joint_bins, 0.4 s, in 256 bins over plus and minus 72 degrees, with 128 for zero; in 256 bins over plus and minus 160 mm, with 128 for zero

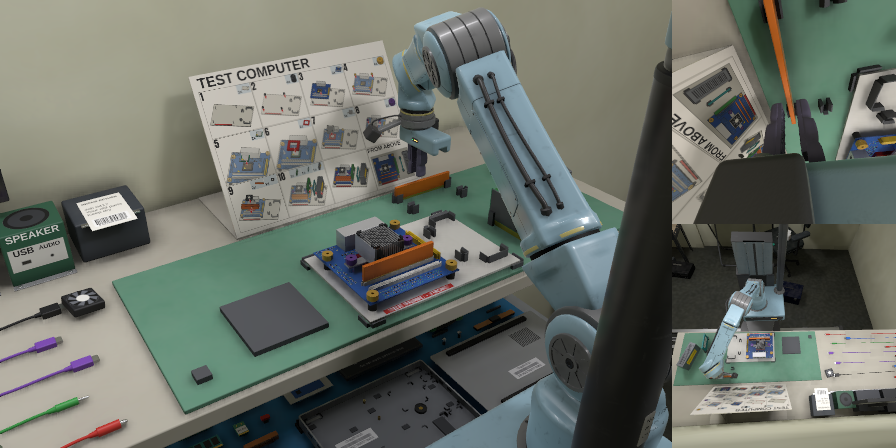R joints 6 47 -23 73 -3 75 39, 647 -196 70, -1 0 -100, -100 1 1, 13. Torso joints 465. Base. Camera -257 564 625, 73 -46 -50, -55 -84 -2

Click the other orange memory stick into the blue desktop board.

128 129 128 128 129 127 129 46 128 128 128 128
